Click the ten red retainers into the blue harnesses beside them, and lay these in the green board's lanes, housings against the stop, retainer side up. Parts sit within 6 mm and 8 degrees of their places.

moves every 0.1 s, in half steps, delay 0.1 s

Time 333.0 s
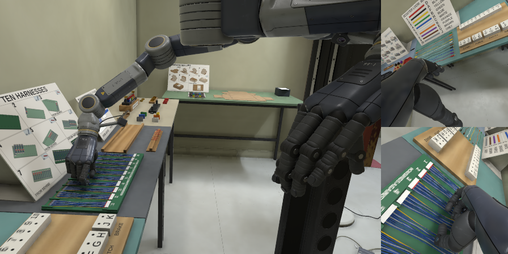C517 R427600429500600500503500400014t517526606i517568607m506543574r490540566l479539560e474504491 L543534325500600500594500533096t515512623i521394624m504394625r487393622l472396602e507487370

hold
hold
R502510501500498500500
R502520501
R504514499500498500500
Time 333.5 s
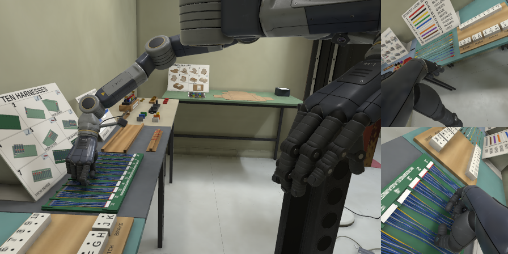C517 R427602429500600500504500400014t517526606i517568607m506543574r490540566l479539560e475506489 L543534325500600500594500533096t515512623i521394624m504394625r487393622l472396602e507487370

hold
R504500501
Ri500501501
Rt501504500i500497501
Ri500496501
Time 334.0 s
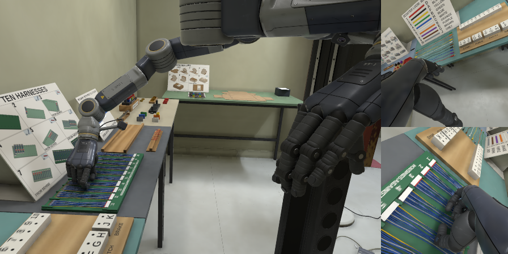C517 R427603429500600500504500400014t517527606i517568607m506543574r490540566l479539560e475506489 L543534325500600500594500533096t515512623i521394624m504394625r487393622l472396602e507487370

Rt501504500i500496501
Ri500496500
Rt500502500
Rt500502500
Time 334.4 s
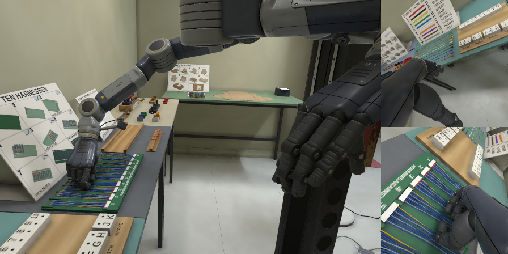C517 R427603429500600500504500400007t518531606i518563607m506543574r490540566l479539560e475506489 L543534325500600500594500533096t515512623i521394624m504394625r487393622l472396602e507487370

Rt500499500i500498500m500500499r500500499l500500499
Rt500501499i500497499m500500497r500500497l501500497
hold
Ri500497499m500500497r500500497l501500497
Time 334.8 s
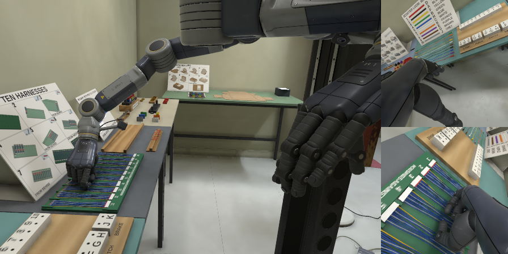C517 R427603429500600500504500400005t517532605i518561607m506543572r490540564l479539558e475507489 L543534325500600500594500533096t515512623i521394624m504394625r487393622l472396602e507487370

Rt500501500m500500497r500500497l500500497
Rm500500497r500500497
Rt500501500i500498500m500500497r500501498l500501498
Rm500501498
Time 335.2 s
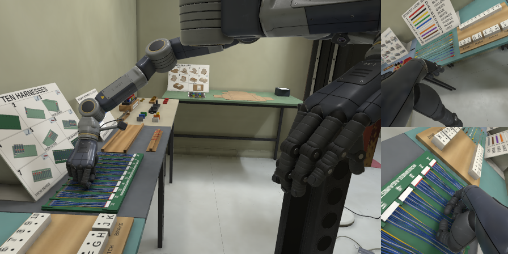C517 R427603429500600500504500400003t517533605i518559606m506543568r490540560l479539555e475507489 L543534325500600500594500533096t515512623i521394624m504394625r487393622l472396602e507487370

Rt500501500i500498500r499501499l500501499
R502496501t500501500i500498500r499501499
R502494501500502500500t500501500
R503494503500504500500t500499501i499503501m500500505r500500504l500500504
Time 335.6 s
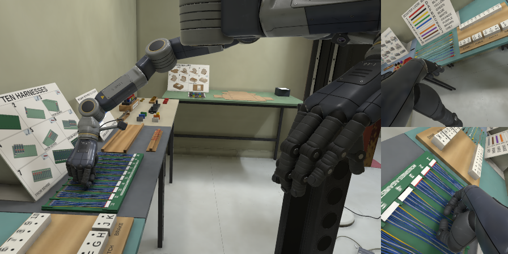C517 R427603429500600500504500400001t517535605i519557606m506544567r490541559l478540554e475506489 L542534325500600500594500533096t515512623i521394624m504394625r487393622l472396602e507487370

R505494505499508502500
R503496503499508502500t500499501r500500504
Rm500500502r500500502l500500502
R502498501m500500502r500500502
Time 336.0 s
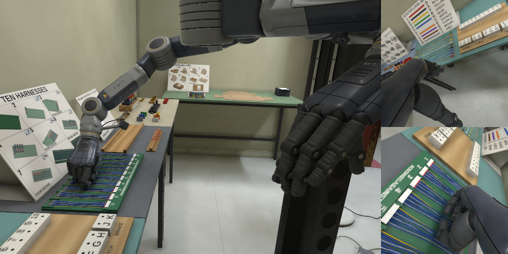C517 R428602430500600500499500400004t517533606i518561608m506543572r490541564l478540558e475505492 L543534325500600500594500533096t515512623i521394624m504394625r487393622l472396602e507487370

Rt500494501i499506500m500500502
R502494501t500490501i499510500m500500502r500499501l501499501
R504488501t500490501r500499501
R505474505500502500500
R507466514500506500500t500498499
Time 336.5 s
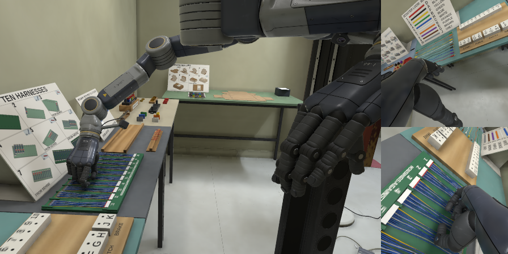C517 R428601430500600500499500400018t517524607i517570608m506543574r490540566l479539560e474502494 L542534325500600500594500533096t515512623i521394624m504394625r487393622l472396602e507487370

R513476535500516500500
R523490554500524500500
R528496572500532500500
R530498581500536500500
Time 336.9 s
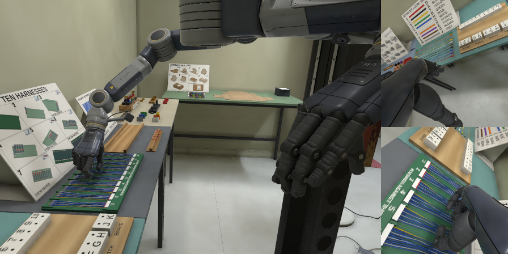C517 R431596439499600500485500401019t517523606i517571608m506543574r490540566l479539560e476495508 L543534325500600500594500533096t515512623i521394624m504394625r487393622l472396602e507487370

R532498583500536500500
R534498582500536500500
R532500581500538500500
R532500581500538500500
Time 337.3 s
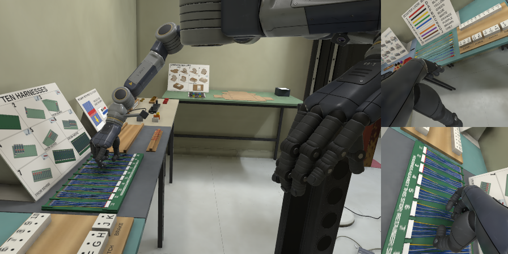C517 R437596457499600500458500409019t517523606i517571608m506543574r490540566l479539560e483489524 L543534325500600500594500533096t515512623i521394624m504394625r487393622l472396602e507487370

R532498581500536500500
R532498581501536498500
R532500581501536498500
R532500581500536500500
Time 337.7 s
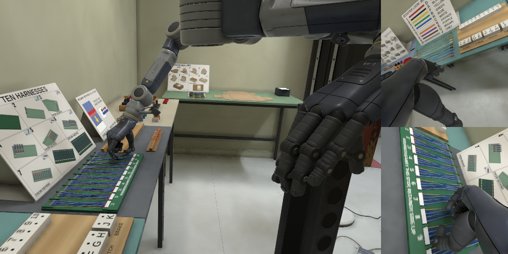C517 R443596475500600500434500425019t517523606i517571608m506543574r490540566l479539560e492485536 L543534325500600500594500533096t515512623i521394624m504394625r487393622l472396602e507487370

R532498581500538500500
R532498581500538500500
R532500581500536500500
R532500581500536500500
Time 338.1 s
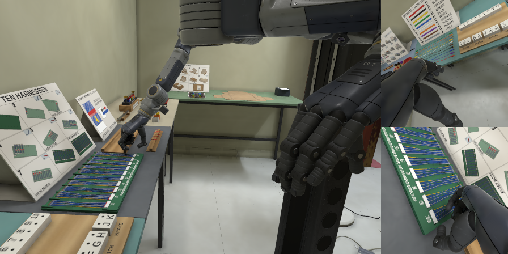C517 R449596494500600500415500447019t517523606i517571608m506543574r490540566l479539560e505484546 L543534325500600500594500533096t515512623i521394624m504394625r487393622l472396602e507487370

R532500581502536501500
R532498581502538499500
R530498581501538498500e546488521
R531498579500536500500e549492519
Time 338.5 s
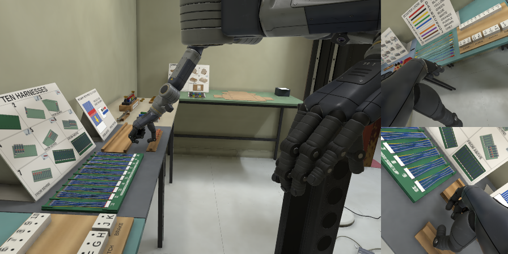C517 R455596512500600500404500473019t517523606i517571608m506543574r490540566l479539560e517483552 L543534326500600500594500533096t515512623i521394624m504394625r487393622l472396602e507487370

R531500579500534500500
R528500572500532500500
R521506553500524500500
R514510533502516501500
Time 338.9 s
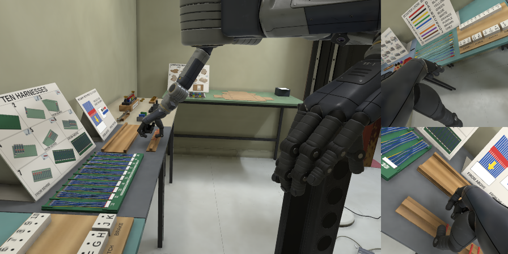C517 R461597528500600500400500497019t517523606i517571608m506543574r490540566l479539560e527484556 L543534326500600500594500533096t515512623i521394624m504394625r487393622l472396602e507487370

R507506514
R504500501500502500500
hold
hold
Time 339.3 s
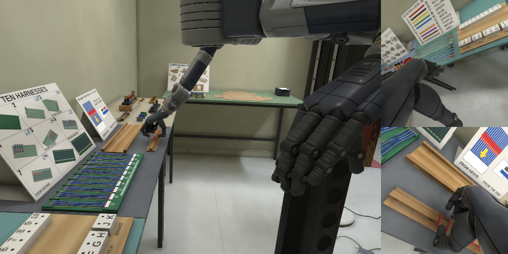C517 R462598531500600500400500503019t517523606i517571608m506543574r490540566l479539560e528484556 L542534325500600500594500533096t515512623i521394624m504394625r487393622l472396602e507487371

hold
hold
R501498498
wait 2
R501506498
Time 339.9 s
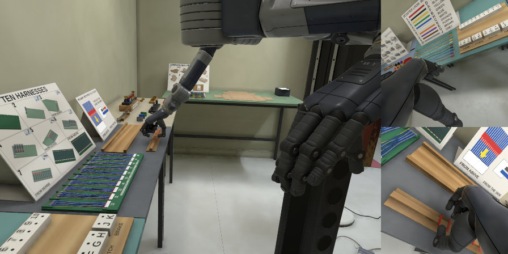C517 R462598531500600500400500503019t517523606i517571608m506543574r490540566l479539560e528484556 L542534325500600500594500533096t515512623i521394624m504394625r487393622l472396602e507487370

R502514499
R502514499500502500500
R502512499
hold
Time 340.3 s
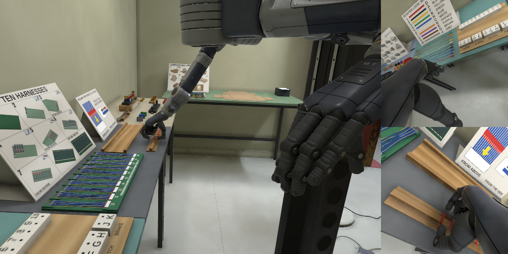C517 R462601531500600500400500503019t517523606i517571608m506543574r490540566l479539560e528488556 L542534326500600500594500533096t515512623i521394624m504394625r487393622l472396602e507487370

hold
R502498501
hold
Rt500504500i500496500
Rt500505500i500495500
Ri501495500
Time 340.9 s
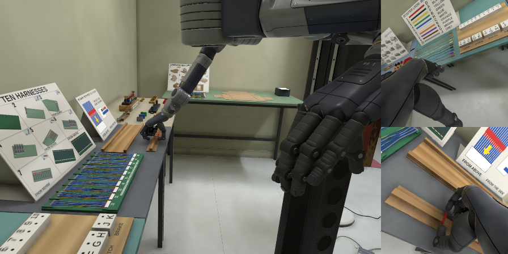C517 R462602531500600500400500503016t517525606i517569608m506543574r490540566l479539560e528488556 L542534326500600500594500533096t515512623i521394624m504394625r487393622l472396602e507487370

Ri501495500
Rt500501500
Rt500497500i500499500
Ri500501500m500500499r500500499l500500499
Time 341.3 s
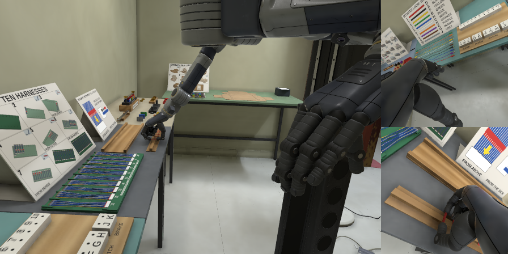C517 R462601531500600500400500503012t517527606i518565608m506543574r490540566l479539560e528488556 L542534325500600500594500533096t515512623i521394624m504394625r487393622l472396602e507487370

Rt500500499i500499500
Rt500501500m500500499r500500499
Rm500500499r500500499
Rm500500501r500500501l500500501
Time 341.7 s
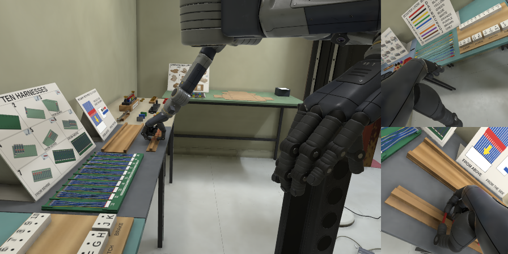C517 R462602531500600500400500503013t517526606i518564608m506543573r490540565l478539559e528488556 L542534326500600500594500533096t515512623i521394624m504394625r487393622l472396602e507487370

Rm500500501r500501500
Rm500501500l501500500
R500498500i500499499m500500499r500500499l501500499
R502496501
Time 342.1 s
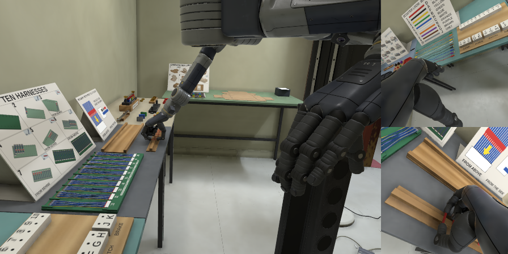C517 R462601531500600500400500503013t517526606i518564608m506544573r490541565l479539559e527488556 L542534325500600500594500533096t515512623i521394624m504394625r487393622l472396602e507487370

R502492499
R501484490500496500500i500499500
R497478479500492500500
R494484459500482500500
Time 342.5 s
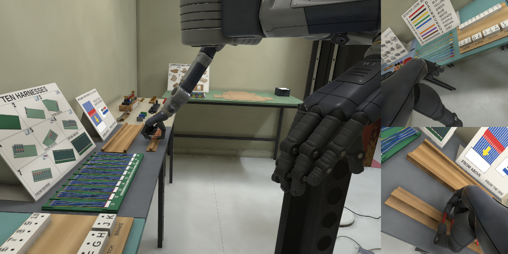C517 R462599530500600500400500501012t517526606i518564608m506543572r490540565l479539558e526485556 L542534326500600500594500533096t515512623i521394624m504394625r487393622l472396602e507487370

R491494442502472501500t500501500
R489498425500466500500
R487498418500464500500
R487498418499464502500
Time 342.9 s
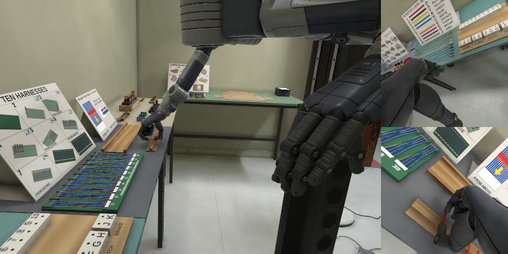C517 R459598516500600500402500480012t517526607i518564608m506543572r490540565l479539558e519485553 L542534325500600500594500533096t515512623i521394624m504394625r487393622l472396602e507487370

R487498416499462502500
R487498416500462500500
R485498417500462500500
R485498417500464500500
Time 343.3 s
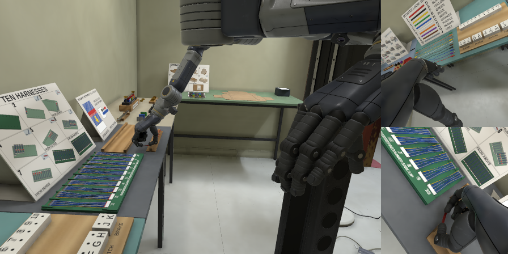C517 R457598498500600501412500453012t517526607i518564608m506543572r490540565l479539558e508486548 L543534326500600500594500533096t515512623i521394624m504394625r487393622l472396602e507487370

R487498416498464499500
R487498418498462499500
R487498418500462500500
R487498418499464502500
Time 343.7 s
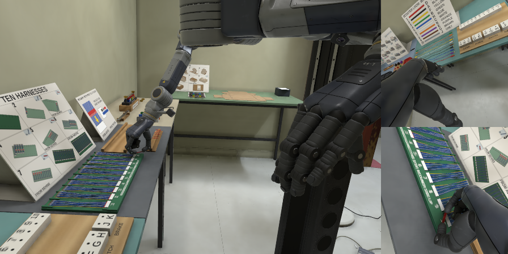C517 R453598479500600500429500430012t517526607i518564608m506543572r490540565l479539558e495486538 L542534325500600500594500533096t515512623i521394624m504394625r487393622l472396602e507487370

R485498417499464502500
R485498417500462500500
R487498418500462500500
R487498418500464500500e461516444
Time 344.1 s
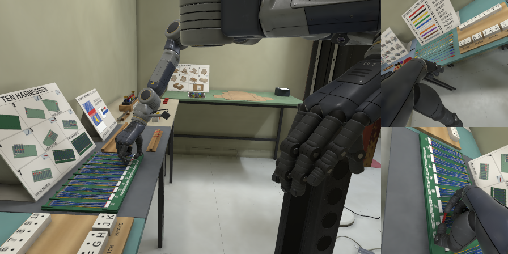C517 R450598461500600500451500413012t517526607i518564608m506543572r490540565l479539558e484487526 L542534325500600500594500533096t515512623i521394624m504394625r487393622l472396602e507487370

R487498418500464500500e466522443
R486500420500462500500e469520440
R486500420498462501500e470522434
R487498424498466501500e475522437
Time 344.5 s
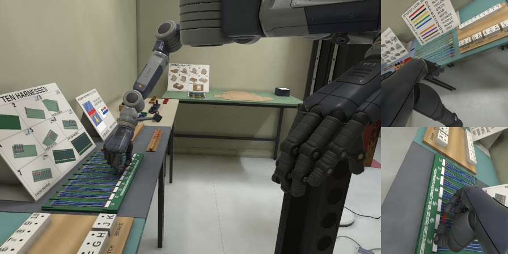C517 R447598443500600500478501402012t517526607i518564608m506543572r490540565l479539558e477491512 L543534325500600500594500534096t515512623i521394624m504394625r487393622l472396602e507487370

R491500433500472500500e482522443
R494510455500480500500e489526456
R496518476499488502500
R501512490
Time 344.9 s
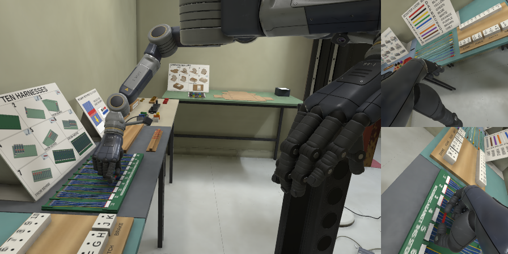C517 R445600431500600500497500400012t517526607i518564608m506543572r490540565l479539558e475496502 L542534325500600500594500533096t515512623i521394624m504394625r487393622l472396602e507487370

hold
hold
R501500502
hold
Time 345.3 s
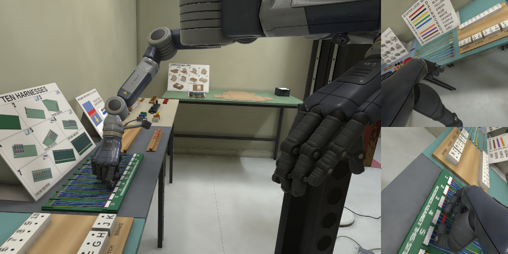C517 R445601430500600500498500400012t517526607i518564608m506543572r490540565l479539558e475497502 L543534325500600500594500534096t515512623i521394624m504394625r487393622l472396602e507487370

R502502501
R503502503500502500500
R503502503
R503502503500502500500
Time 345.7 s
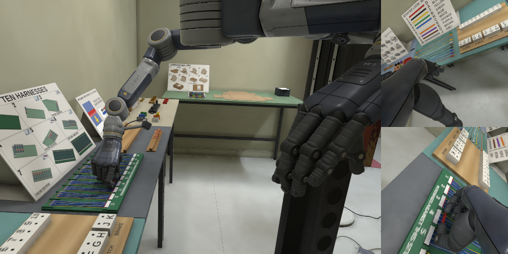C517 R445602430500600500497500400012t517526607i518564608m506543572r490540565l479539558e475497502 L542534325500600500594500533096t515512623i521394624m504394625r487393622l472396602e507487370

hold
R502500501
hold
hold
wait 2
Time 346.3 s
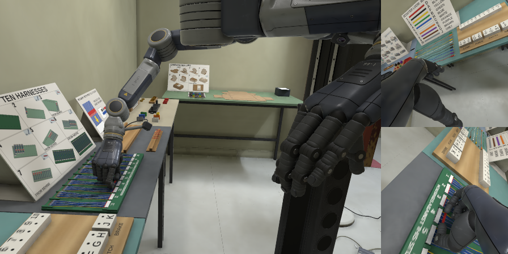C517 R446602430500600500497500400012t517526607i518564608m506543572r490540565l479539558e475497502 L543534325500600500594500533096t515512623i521394624m504394625r487393622l472396602e507487370

Rt500499500i500501500
Rt500498500i500502500
hold
Rt500501500i500503500m500500501r500500501
R498498499l500500501
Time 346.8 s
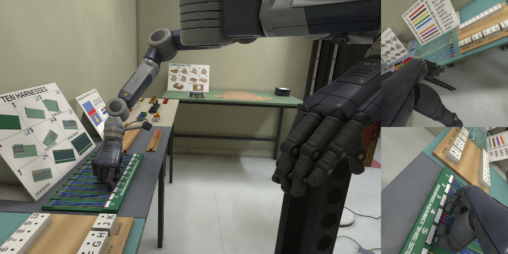C517 R446602430500600500497500400014t517525607i518566608m506543573r490540565l479539558e475497502 L543534325500600500594500533096t515512623i521394624m504394625r487393622l472396602e507487370

R489496501m500500501
R485498502m500500501
R489498501
hold
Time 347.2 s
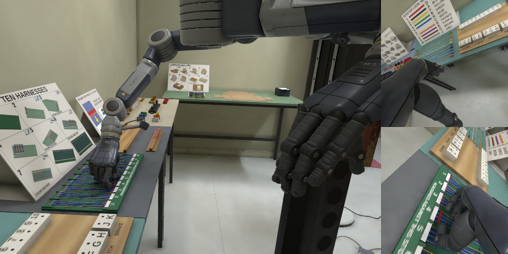C517 R443602430500600500497500400014t517526607i518568608m506543574r490540566l479539559e475498501 L542534325500600500594500533096t515512623i521394624m504394625r487393622l472396602e507487370

hold
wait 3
R501500502
hold
hold
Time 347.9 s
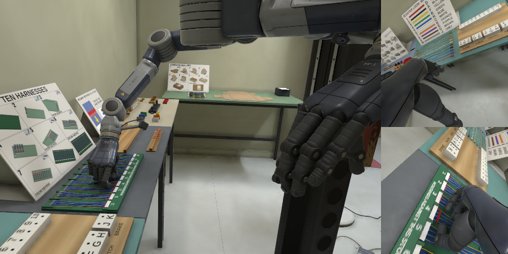C517 R443602431500600500497500400014t517526607i518568608m506543574r490540566l479539559e475498502 L543534325500600500594500533096t515512623i521394624m504394625r487393622l472396602e507487370

hold
R500500500t500505500i500495500
hold
R501500498i500495500
Ri500495500
R502500501t500501500i501495500
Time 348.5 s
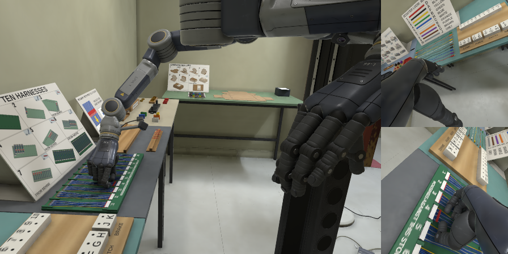C517 R442602430500600500497500400006t517531607i518562608m506543574r490540566l479539559e475499501 L543534325500600500594500533096t515512623i521394624m504394625r487393622l472396602e507487370

R504500501t500502500i501495500
R506500502t500503500i501495500
R508500500t500504500i500495500
R508498500i500495500
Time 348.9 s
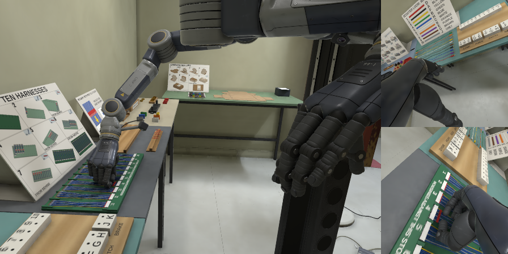C517 R443603430500600500497500400001t517534607i519556608m506543574r490540566l479539559e475499501 L543534325500600500594500533096t515512623i521394624m504394625r487393622l472396602e507487370

R510498501t500503500i500496500
R510500501t500503499
R510500501t500503499
R510500501t500504500
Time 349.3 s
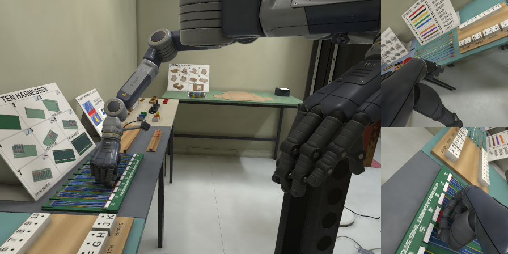C517 R444602430500600500497500400000t518538606i519552608m506543574r490540566l479539559e475498502 L543534325500600500594500533096t515512623i521394624m504394625r487393622l472396602e507487370

R510500501t500504500i500499500
R508500502t500505500
R508500502t500502499i500497499
R508500502t501502498m500500498r500500498l500500498
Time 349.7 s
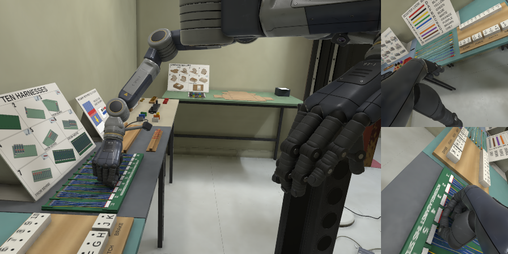C517 R446602431500600500497500400000t517541607i519552608m506543574r490540566l479539559e475497503 L543534325500600500594500533096t515512623i521394624m504394625r487393622l472396602e507487370

R510500501i501496498m500500497r500500497
R516500500t501504497i501495497m500500497l501500497
R521498499t501506497i501493496m500500497r500500497
R525498499t501506497m500500497r500500497l501501498
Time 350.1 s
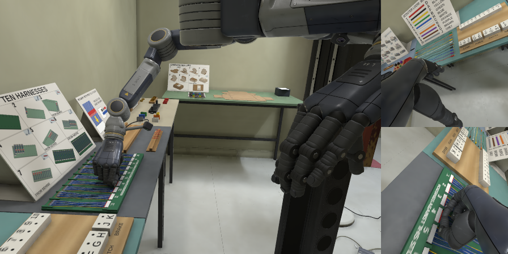C517 R446602431499600500496500400000t517541606i519552608m506543571r490540563l479539557e475497503 L542534325500600500594500533096t515512623i521394624m504394625r487393622l472396602e507487370

R527500499t501505497m500500497r500500497l500500498
R528500497m500500497r500500497l500500498
R526500497i502492495m500500497l500500498
R513502497m500500497r500501497l500501498
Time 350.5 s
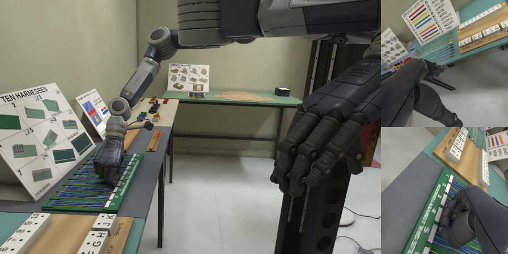C517 R446602431499600500496500400000t517542606i519553609m507543567r490540559l479539554e475496504 L542534325500600500594500533096t515512623i521394624m504394625r487393622l472396602e507487370

R502502499m500500497l500501498
R501500498m500501498
R499498498t500501499i499497498m500501498r499501499l500501499
R494496498t500501499m500501501r499502500l500501500
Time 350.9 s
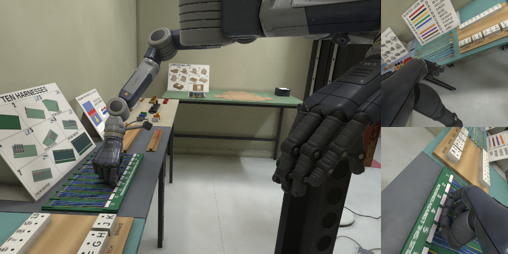C517 R446602431500600500497500400000t517541606i521551608m507544564r490541557l478541552e475497503 L543534325500600500594500534096t515512623i521394624m504394625r487393622l472396602e507487370

R490496499t500501499i499498498m500500502r500501502l500500502
Ri500498498m500500503r500500503l501499502
Rm500499503l501499502
R502498501t500501500
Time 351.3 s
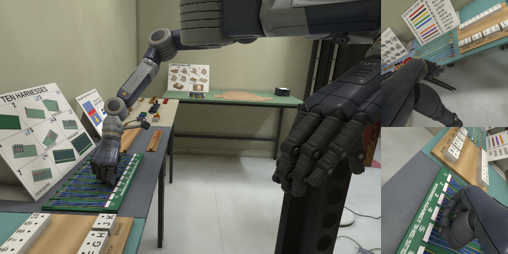C517 R444602430500600500497500400000t517540605i520551608m507544566r490542559l479540553e475497502 L542534325500600500594500533096t515512623i521394624m504394625r487393622l472396602e507487370

Ri500498499r500500501
R501496502i500499499m500500501l500500501
R501482504500502500500t500496501i499504500m500500502r500500502l500500502
R503468511500504500500t500489501i499514500m500500505
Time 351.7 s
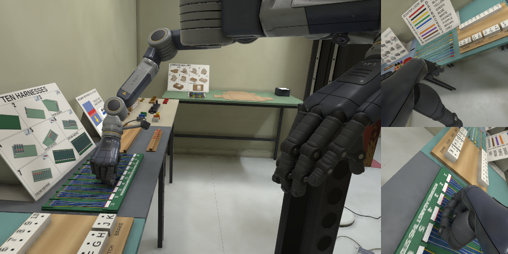C517 R444600431500600500496500400000t517539606i519553608m507543568r490542561l478540555e475496503 L543534325500600500594500533096t515512623i521394624m504394625r487393622l472396602e507487370

R507474529500512500500t500484501i498519500m500500505r500501503l500500502
R512486549500520500500t500487499i498516500m500500505r500500502
R516494571500528500500t500492500i499508500r500500502l500500502
R519498582500534500500t500497500i499502500
